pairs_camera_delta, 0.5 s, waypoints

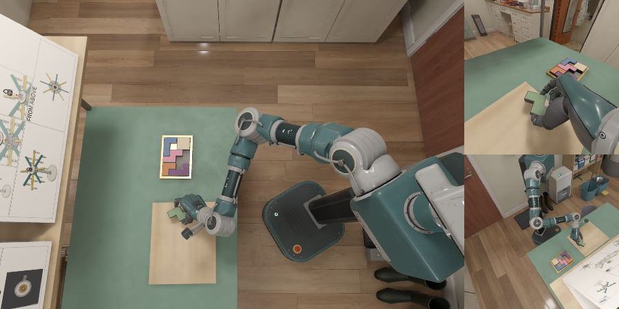R -186 211 1094, -48 43 77, -44 -87 21, 30, tips 15 16 124, 15 77 126, 7 44 64, -10 41 57, -22 41 51. Base. Camera 1172, 0 -24 -97

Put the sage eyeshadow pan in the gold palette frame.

position x=-1 y=-32 z=+4 rotation rx=+0.0 ry=-2.1 rz=-9.0 grip=-15 thumb thumb_x=+0 thumb_y=+10 thumb_z=-1 index index_x=+0 index_y=-9 index_z=-1 middle middle_x=+0 middle_y=+1 middle_z=-1 ring ring_x=+0 ring_y=+3 ring_z=-2 little little_x=+0 little_y=+0 little_z=+0 | base forward=+0 left=+0 turn_left=+0.0
